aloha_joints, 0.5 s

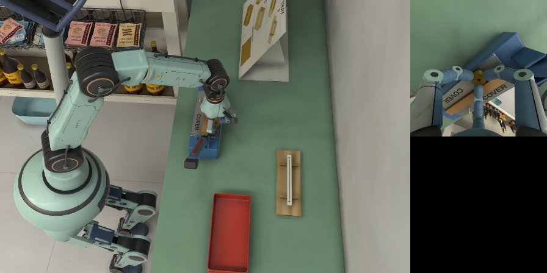R joints -22 13 97 -6 60 -170, 438 168 81, 0 -1 -100, -97 -24 0, 21, tips 0 -19 132, 17 9 132, -16 9 132. Torso joints 144. Base. Camera 512 -677 1334, -7 53 -84, 100 8 -4
[-0.379, 0.232, 1.687, -0.099, 1.039, -2.967, 0.15, 0.000, -0.019, 0.132, 0.017, 0.009, 0.132, -0.016, 0.009, 0.132, 0.144, 0.000, 0.000, 0.000]

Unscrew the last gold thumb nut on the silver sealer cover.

[-0.378, 0.231, 1.690, -0.098, 1.036, -2.274, 0.20, 0.000, -0.023, 0.132, 0.020, 0.010, 0.132, -0.019, 0.010, 0.132, 0.144, 0.000, 0.000, 0.000]
